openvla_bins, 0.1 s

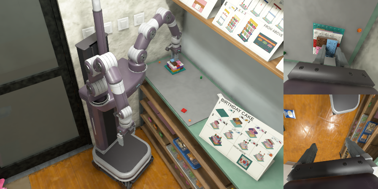R -85 248 1551, 1 71 70, 61 -56 56, 94. L 263 -291 2157, 2 71 71, -48 -61 62, 33. Base. Camera 2231, -2 -71 -70

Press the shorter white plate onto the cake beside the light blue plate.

128 128 128 128 128 128 255 128 121 121 128 128 128 91 128 128 128
